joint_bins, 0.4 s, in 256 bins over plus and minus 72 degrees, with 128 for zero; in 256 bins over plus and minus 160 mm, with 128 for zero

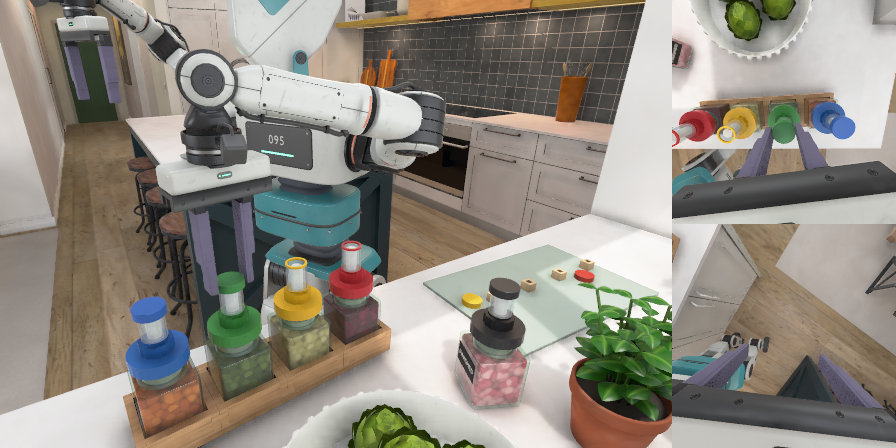R joints -5 136 34 81 -43 115 -162, 342 -378 408, 0 0 -100, 0 -100 0, 128. L joints 114 35 -98 69 -74 103 -72, 544 251 215, 0 0 -100, 95 -30 0, 41. Torso joints 393. Base. Camera 865 639 500, -77 -51 -39, -55 84 0

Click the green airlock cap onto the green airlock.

127 128 128 128 128 128 128 255 126 129 128 130 127 126 129 61 128 128 128 128
